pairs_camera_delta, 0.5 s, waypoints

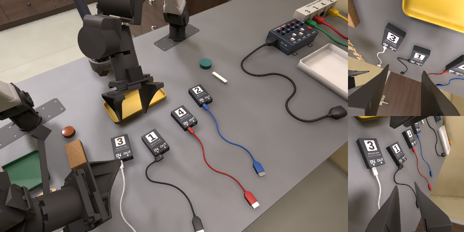R -127 103 450, 67 -7 74, 60 -54 -59, 32. L -104 -7 550, 21 93 30, 82 -33 46, 63. Camera 535, 0 -58 -81

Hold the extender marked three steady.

R: position x=+0 y=+1 z=+0 | L: position x=-54 y=+46 z=-8 rotation rx=-2.8 ry=+17.5 rz=+4.1
